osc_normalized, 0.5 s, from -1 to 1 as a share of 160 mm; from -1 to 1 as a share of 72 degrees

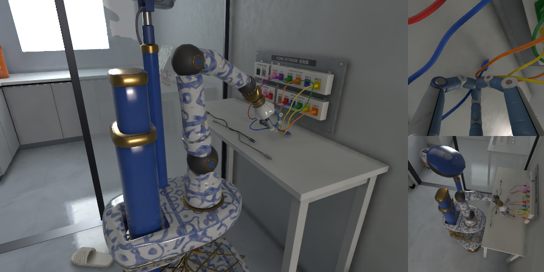R 451 90 43, 61 -8 -79, 29 -90 31, 0, tips 0 -8 133, 6 3 135, -6 4 133. Base. Camera -255 -726 443, 37 84 -39, 91 -41 -1

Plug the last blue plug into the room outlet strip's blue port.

[-0.136, -0.021, 0.329, 0.016, 0.115, -0.028, 1.00, 0.000, 0.000, 0.000, 0.000, 0.000, 0.000, 0.000, 0.000, 0.000, 0.000, 0.000, 0.000]
